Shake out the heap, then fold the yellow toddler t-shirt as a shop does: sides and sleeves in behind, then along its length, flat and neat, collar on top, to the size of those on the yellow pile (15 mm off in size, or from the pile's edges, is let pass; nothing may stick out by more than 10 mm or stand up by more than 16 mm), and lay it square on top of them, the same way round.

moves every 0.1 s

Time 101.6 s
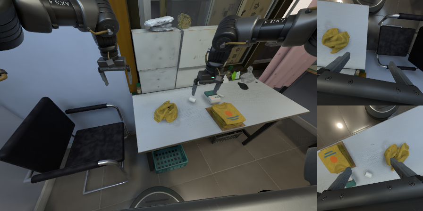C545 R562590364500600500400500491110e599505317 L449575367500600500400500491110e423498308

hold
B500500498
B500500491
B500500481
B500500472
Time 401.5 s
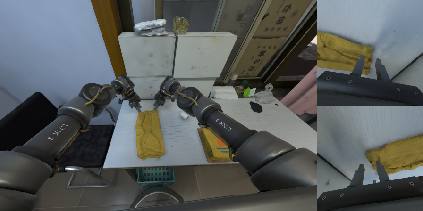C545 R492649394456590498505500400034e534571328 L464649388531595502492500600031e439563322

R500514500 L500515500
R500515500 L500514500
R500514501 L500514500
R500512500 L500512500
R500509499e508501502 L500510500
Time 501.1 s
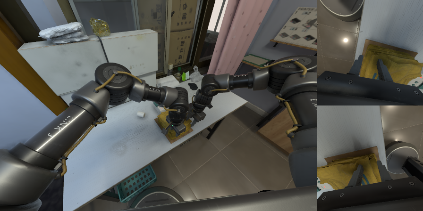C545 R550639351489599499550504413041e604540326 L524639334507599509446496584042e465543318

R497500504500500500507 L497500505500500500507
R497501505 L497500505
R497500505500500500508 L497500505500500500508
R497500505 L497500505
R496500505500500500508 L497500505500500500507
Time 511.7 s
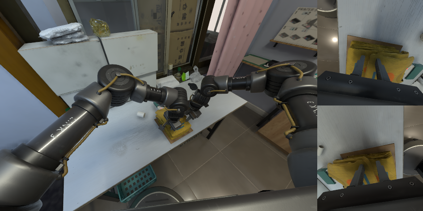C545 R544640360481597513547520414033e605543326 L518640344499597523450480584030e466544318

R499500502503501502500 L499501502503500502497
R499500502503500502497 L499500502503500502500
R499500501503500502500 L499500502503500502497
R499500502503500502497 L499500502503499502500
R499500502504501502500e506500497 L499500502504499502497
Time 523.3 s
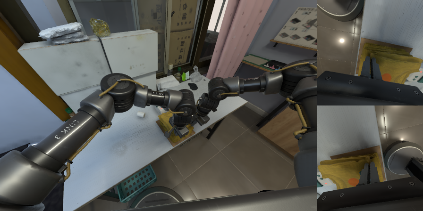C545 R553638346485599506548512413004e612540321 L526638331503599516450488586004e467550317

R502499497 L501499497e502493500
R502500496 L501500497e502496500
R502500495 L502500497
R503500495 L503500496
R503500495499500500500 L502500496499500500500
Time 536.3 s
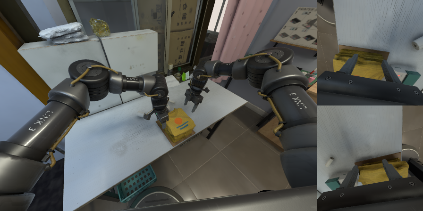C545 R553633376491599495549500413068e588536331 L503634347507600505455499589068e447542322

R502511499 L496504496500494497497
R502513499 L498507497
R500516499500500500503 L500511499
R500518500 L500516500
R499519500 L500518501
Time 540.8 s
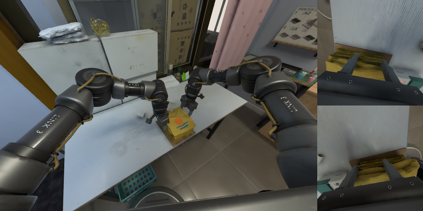C545 R546641372491599495549500413071e586543332 L505641347509599505451500587065e447549323

R497500498 L502500500
R497500498
L501500500
R498499499
L500500501
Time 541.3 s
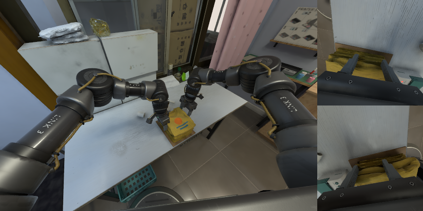C545 R545641371491599495549500413068e586543332 L506642348509599505451500587065e448549322

R499500499
R500500499500500500503
hold
hold
R500500500500500500497
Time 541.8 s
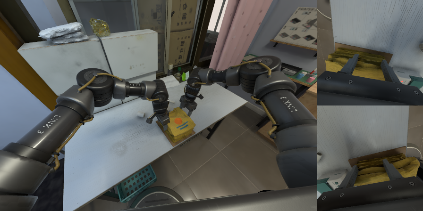C545 R545641371491599495549500413071e586543332 L506641348509599505451500587065e448549322

hold
hold
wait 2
R502499501 L499500499
R504499503 L498499498
R507499504500500500503 L497499498
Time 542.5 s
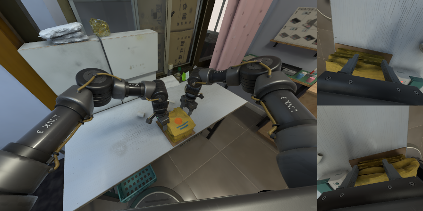C545 R546641372491599495549500413068e586543332 L505641347509599505451500587065e447549322

R509499505 L496499498
R510499505 L496499497
R509499505500500500497e503496500 L495499497
R508499505 L496498498
R507497505500500500496 L496498498
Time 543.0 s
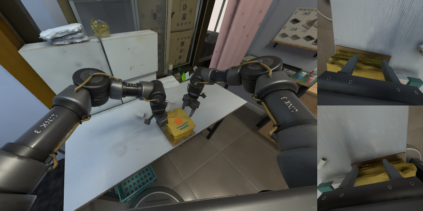C545 R550642375491599495549500413067e587543332 L503642346509599505451500587065e445549323

R504495503 L497495498
R502491503500500500496 L497490500500500500497
R500486503 L498486502
R499483503500500500497 L497484502500500500495
R498482503 L497482503
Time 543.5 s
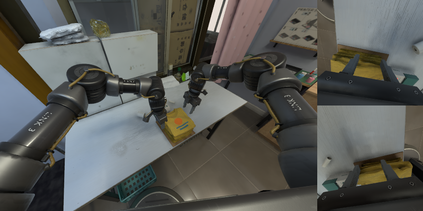C545 R551636376491599495549500413060e587540332 L502636347509599506451500587060e443545323

R498481503500500500497 L497481503500500500497
R497480503499500500500 L499480505499500498500
R496478503498500500496 L499478506499500497496
R494477502497500500500 L499477508499500496500
R493477501497499500497 L500476508500500495497e491483498
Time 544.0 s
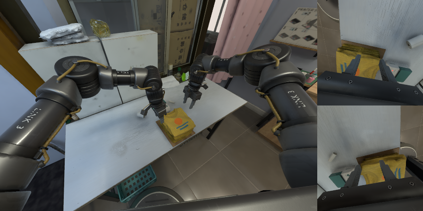C545 R549625377491599492549497413050e584534332 L501625350513599504451503587050e439539323

R494479501497499500500 L500479508500500495500e490485498
R495484500497500500500 L501484506e494492499
R497490501 L500490503499500498500e496497500
L500497501
R500500500
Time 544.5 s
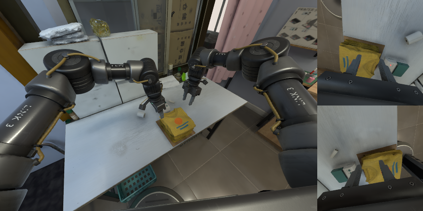C545 R547619378491599489550495413050e580530332 L502619352518598504451505587050e437535322

hold
hold
R501501495501500501495 L504501497501500501495
R501503490502500501491 L507503494502500502491
R502505485503500501500 L512504491503500503500
R502505481504500502492e528497492 L515505489503500503495
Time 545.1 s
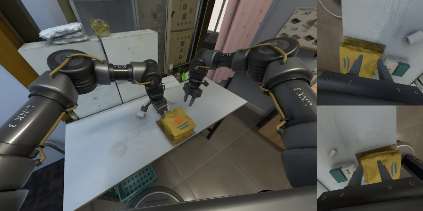C545 R548620374490599491550497413041e586530330 L504620350515599506451502587041e439535322

R502506476504501502500 L518506486503500503500
R502506474504501502496 L518507485503499504495
R502507473505501502500 L519507485504499504500
R502508472505500502495 L520508484504499504496
R502508472505500502500 L521509484503499504500
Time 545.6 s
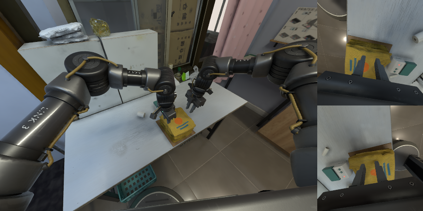C545 R549623362487599499549506413027e601530325 L513623343509599512450494586027e451536321

R502508473504500502496 L520509484503499504495
R502509475504501502500 L518509486503500504500
R501509478504501501495 L516509488503500503495
R501510482503500501500 L512509490503500503500
R500510487502500501500 L509509493
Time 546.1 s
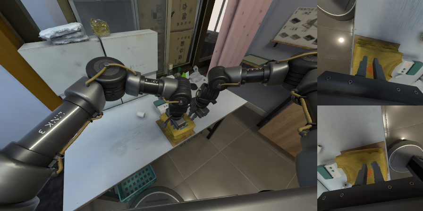C545 R549628350484599507548514413018e610534321 L522628336503599517450487586017e463539318

R501511492 L505511496501499501500
R500512497 L502512498
R500514499500500500500e498506502 L500514499e505505499
R499514500 L499514500e504505499
R500514500 L499514500e502510500
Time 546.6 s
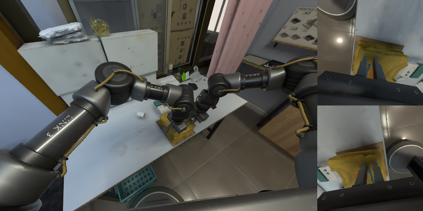C545 R550634348484598508548515413018e611538321 L523634335502598518449485585017e467542317

R500513500 L500513500e502512500
R500511500 L500511500
R500509500 L500509500
R500505500 L500505500
hold
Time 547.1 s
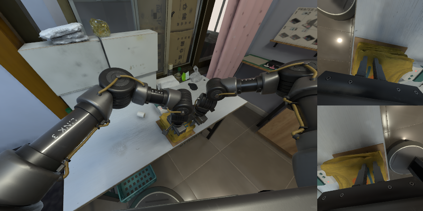C545 R550639348484598508548515413017e611541322 L523639335502598518449486585017e467546317

hold
R499501501500500500506 L499502501500500500506
R499501502499500500512 L499501502500500500512
R498501503 L498501503499500500500
R498501503498500499506 L498501504498500499511
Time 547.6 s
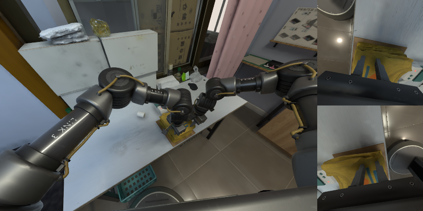C545 R549639349484598507548514413029e610541323 L523639336502598518449486585029e467546318

R498500504 L498502504
R498500504498500499506 L498502504498500499507
R497500505498500499500 L497501504499499499500
R497501505498500499507 L498501504498499499506
R498501504 L498501504
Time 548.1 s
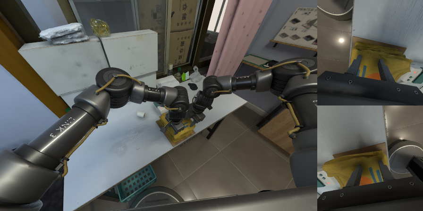C545 R548639351486599504548510413048e606541325 L522639338503599515449489585047e464546319

R499501503499499499500 L499501503499500499500
hold
R499500501500500500500 L499501501
R499500501500500500497
R500501501500500500496
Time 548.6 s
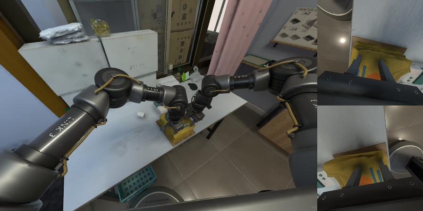C545 R548639352486599503548509413048e605541325 L521639338504599513449491585047e464547319

R500501501500500500490
R500501500501500500505
R500500500501500500509
hold
hold
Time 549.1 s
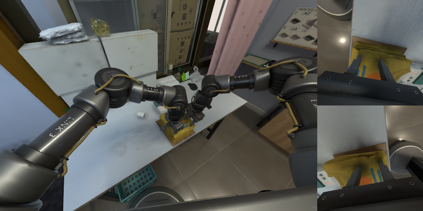C545 R548639352487599504549510413047e605540325 L521639338504599513449491585047e464547319

hold
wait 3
R499501501499500500507 L499501502500500500507
R499501502499500500514 L498501502500500500514
R498501503 L498501503
R498501504500500500518 L498501503499500500507
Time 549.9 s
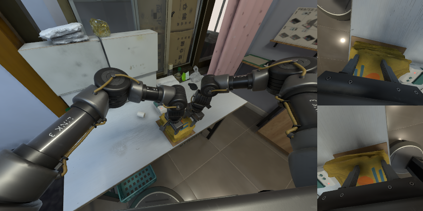C545 R547639352487599503549509413067e605541325 L521639339505599513449491585067e463547319

R498500504499500500500 L497501504
R498500504499500499507 L497501504499500500507
R497500505 L497501505
R496501505499500499507 L497501505499500499508
R497501506 L496501506
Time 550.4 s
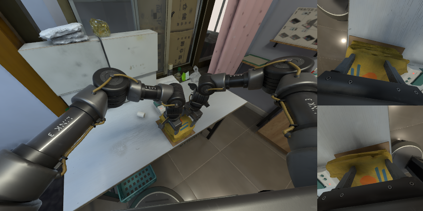C545 R546639354488599501549507413082e602541327 L520639341505599511449493585083e462547319

R497501506499500500507 L497501505499500499507
R497500505 L497501506
R497500504499500500507 L497501505500500500507
R497500505 L497501505500500500500
R498501504500500499507 L497501504499500500507
